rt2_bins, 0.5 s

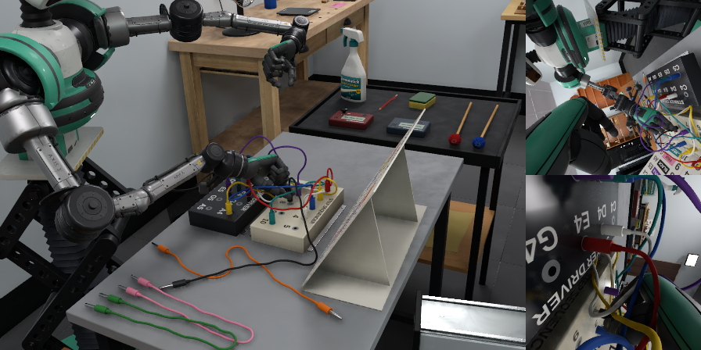R 560 -51 875, 75 -30 -59, 37 93 0, 0, tips 14 38 124, 16 59 126, 6 45 62, -10 42 56, -22 41 51. L 561 202 1075, 26 -86 -43, 95 30 -1, 8, tips 15 -30 124, 15 -63 125, 6 -43 74, -10 -40 66, -22 -39 59. Base. Camera 580 -1249 1550, -6 89 -46, 100 3 -7

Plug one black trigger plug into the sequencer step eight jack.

0 128 128 121 128 129 127 255 128 128 128 128 128 128 128 128 128 128 128 128 128 128 128 128 128 128 128 128 128 232 128 128 128 128 128 128 128 128 128 128 128 128 128 128 128 128 128 128
